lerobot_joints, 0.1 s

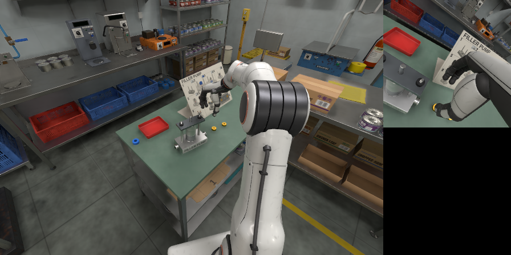R joints 19 26 85 22 50 -72, 739 -124 195, 2 1 -100, 94 34 2, 68, tips 21 22 177, 34 111 178, 8 111 178, -14 57 94, -30 55 84. Torso joints 520. Base. Head -13 42. Camera 24 137 743, 72 -16 -67, -22 -98 0
{"j1.pos": 19.1, "j2.pos": 25.5, "j3.pos": 85.3, "j4.pos": 21.6, "j5.pos": 50.0, "j6.pos": -72.2, "grip.pos": 50, "thumb_x.pos": 21.3, "thumb_y.pos": 21.8, "thumb_z.pos": 176.7, "index_x.pos": 34.1, "index_y.pos": 110.9, "index_z.pos": 178.2, "middle_x.pos": 8.5, "middle_y.pos": 110.9, "middle_z.pos": 177.8, "ring_x.pos": -13.9, "ring_y.pos": 57.1, "ring_z.pos": 93.7, "little_x.pos": -29.9, "little_y.pos": 54.9, "little_z.pos": 84.3, "t1.pos": 520.3, "forward.pos": 0.0, "left.pos": 0.0, "turn_left.pos": 0.0, "pan.pos": -12.7, "tilt.pos": 42.2}

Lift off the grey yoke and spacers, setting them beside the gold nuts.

{"j1.pos": 15.8, "j2.pos": 20.2, "j3.pos": 89.0, "j4.pos": 18.9, "j5.pos": 50.4, "j6.pos": -66.9, "grip.pos": 50, "thumb_x.pos": 21.5, "thumb_y.pos": 22.1, "thumb_z.pos": 176.7, "index_x.pos": 34.0, "index_y.pos": 111.0, "index_z.pos": 178.2, "middle_x.pos": 8.5, "middle_y.pos": 110.1, "middle_z.pos": 177.7, "ring_x.pos": -14.0, "ring_y.pos": 57.5, "ring_z.pos": 93.6, "little_x.pos": -29.3, "little_y.pos": 54.7, "little_z.pos": 83.8, "t1.pos": 520.3, "forward.pos": -0.2, "left.pos": 0.0, "turn_left.pos": 0.0, "pan.pos": -12.7, "tilt.pos": 42.2}
